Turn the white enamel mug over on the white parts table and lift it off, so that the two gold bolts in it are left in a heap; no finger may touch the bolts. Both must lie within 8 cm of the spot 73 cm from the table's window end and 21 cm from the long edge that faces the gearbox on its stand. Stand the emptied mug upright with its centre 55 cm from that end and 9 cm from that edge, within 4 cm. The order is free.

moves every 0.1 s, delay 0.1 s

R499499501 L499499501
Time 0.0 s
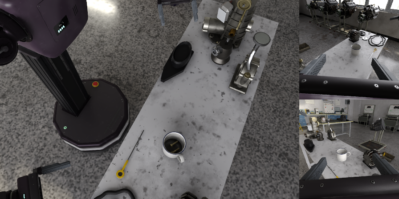C564 R449666270592519535537487408110e354600296 L527657407514532407401503486110e466672512

R501500503500501500500
R505501506500503501500
R510502510501506502500
R516505515502509503500 L500500502
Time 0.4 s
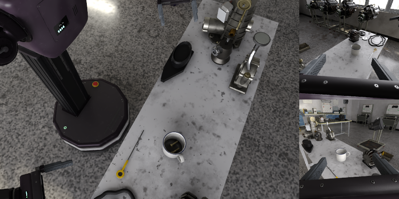C564 R452667272593520530533488406110e355598297 L526657407514533407401503486110e466671512

R522507521503512504500
R527509525504515505500
R532511528504518506500
R534513531504520506500
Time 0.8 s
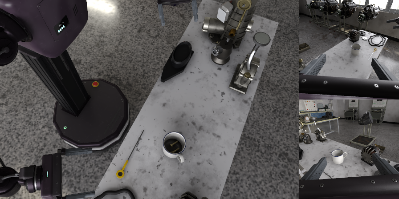C564 R464671282596525510512495401110e357593298 L527657407514533407401503486110e466671512

R535515533504521507500
R536516533505521507500
R533515530504520506500
R528512526503517506500
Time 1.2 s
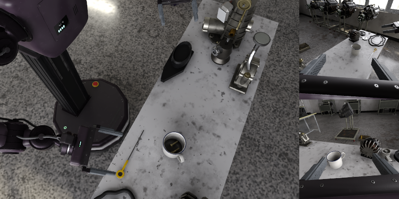C564 R480678296592535482481501402110e358607291 L527657407514533407401503486110e466671512

R524511523504515505500
R522511520504515504500
R523511520503515505500
R523511520503515505500e539581505
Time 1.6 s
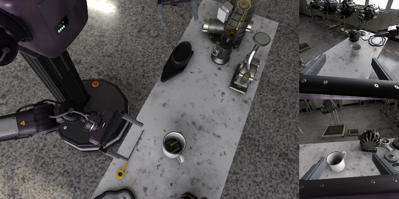C564 R491683305583543464459504409110e365643287 L527657407514533407401503486110e466671512

R523512521503515504500e552559506
R523513522503514504500e562535504
R521515522504513505500e567516502
R523516521504515505500e569509507
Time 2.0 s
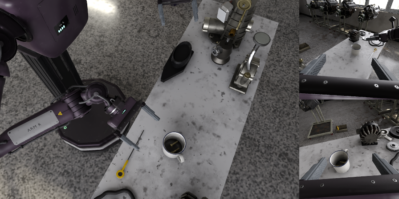C564 R502690315570551450440505420110e391660289 L527657407514533407401503486110e466671512

R526519522504519506500e571515518
R526521520504520506500e564520528
R523521517504518506500
R517520511504515505500
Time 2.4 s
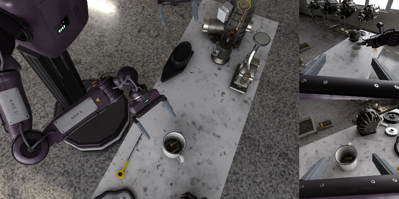C564 R514699323549559436420502441110e419667299 L527657408514533407401503486110e466671512

R512520505503513504500
R507516500502510503500
R503510498502506502500
R500505498
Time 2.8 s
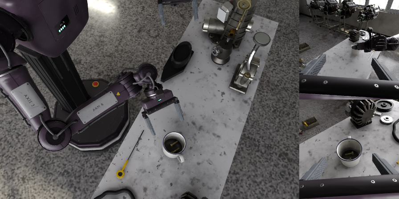C564 R518706324535564432411500454110e427671307 L527657408514533407401503486110e465671512

R498502498500501500500
hold
R499499500
hold
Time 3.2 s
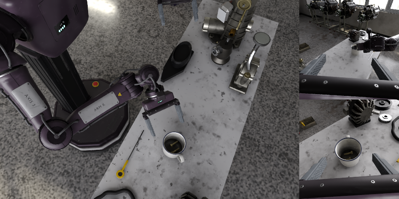C564 R518707324534564431411500455110e427671308 L527657408514532406401503486110e465672512

hold
hold
R498498499
hold
hold
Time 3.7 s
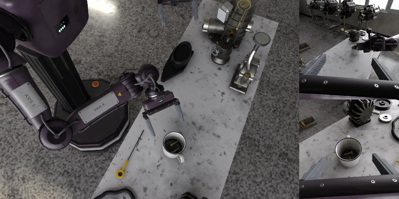C564 R518706324534564431411500455110e427671307 L527657408514532406401503486110e466671512

R499500499
R501506496497500498500
R503513492492500496500
R505519488487500493500
R507523484484500491500
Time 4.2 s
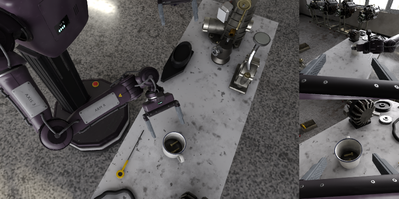C564 R519710321537556426411500455110e430666306 L527657408514532406401503486110e466671512

R509522481483500491500
R508520481483500491500
R507516483484499492500
R506511485485499493500
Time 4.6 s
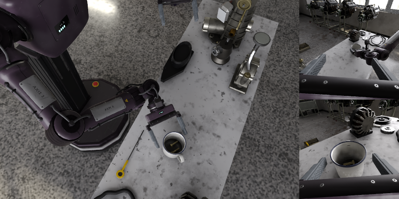C564 R523720313543529415411500455110e441659311 L527657408514533407401503486110e466671512

R505507489490500495500
R502504493496500497460
R500502497499500499460
R499501499500500500460
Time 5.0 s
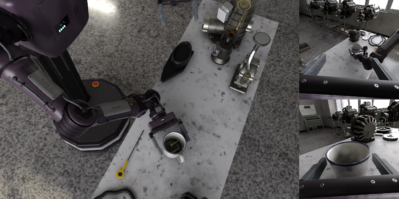C564 R525723309545515412411500455110e444660315 L527657408514533407401503486110e465672512

hold
R498499499501500500460
R498499499500500500468
R499499499500500500500
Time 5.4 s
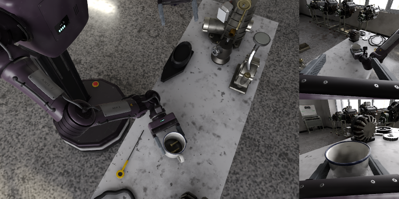C564 R525723309545516412411500455080e444660315 L527657408514532406401503486110e465672512

R499499500
hold
R498496500
R498492500
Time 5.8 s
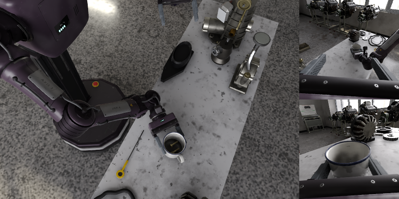C564 R525723309545516412411500455080e444660315 L527657408514532406401503486110e465672512

R499486500
R499482500
R499482500
R499485499
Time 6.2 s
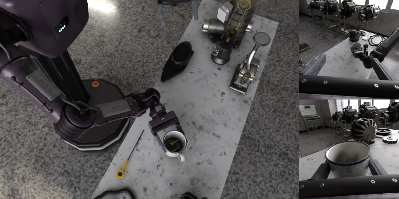C564 R525718309545516412411500454080e444656312 L527657408514532406401503486110e465672512

R499491499
hold
hold
R502497505502499497500
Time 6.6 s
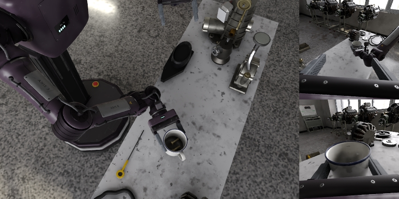C564 R525715309545516412411500455080e444655311 L527657408514532406401503486110e465672512

R507496511504497493500
R514495521508494488500
R519495529513492485500
R523495537519490482500
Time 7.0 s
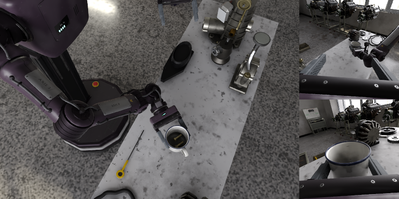C564 R530713316553518417415517450080e446654313 L527657408514533406401503486110e465672512

R526495543524490481500e502511510
R527497547528491482500
R525499547530492484500
R523502545532494486500
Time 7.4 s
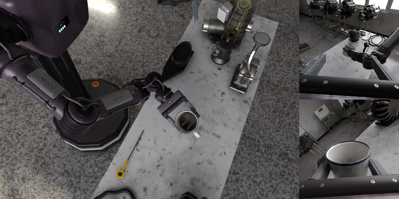C564 R543712336569530435432557454080e445661317 L527657408514532406401503486110e466672512

R521505540532496488500
R517510532532500489500
R514513524532505490500
R509513514531510491500
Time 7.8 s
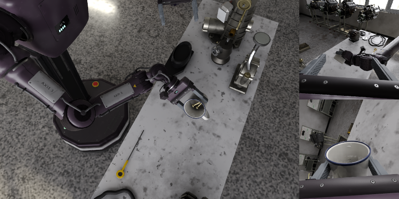C564 R552716352577544454446583488080e440675326 L527657408514533407401503486110e466672512

R505510506530513490500
R503507500528515488500
R502505496527517486500
R501503495526518484500
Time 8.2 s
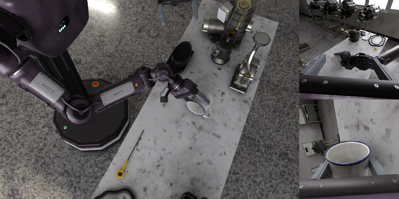C564 R555720354577550460463585537080e436683334 L527657408514533407401503486110e466672512

R500501495525517483500
R499500494525516482500
R498499494524515480500
R497500493523515480500
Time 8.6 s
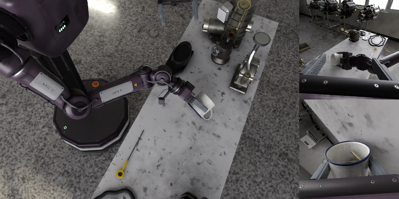C564 R556721352579546459499568573080e432688341 L527657408514532406401503486110e466672512

R497500493523514482500
R496500493522512484500
R496500494521511485500
R496501494519509487500e494505507
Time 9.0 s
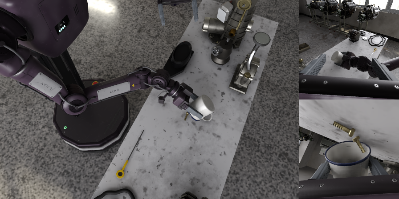C564 R555722349581539457530535588080e428691347 L527657408514532406401503486110e466672512

R496501494517508489500
R497500495514507491500
R497500497511505494500
R497500497508503496500
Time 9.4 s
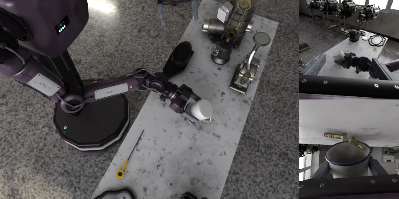C564 R554722347582537456544507589080e425693350 L527657408514533406401503486110e466672512

R498499497505502497500
hold
hold
R499499500500500500500
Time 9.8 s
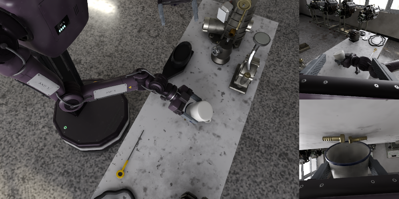C564 R554723346582537457547500588080e425694350 L527657408514532406401503486110e466672512

hold
R499496499500500499500
R500492498499500497500
R502487498497500495500
R504483497496500493500
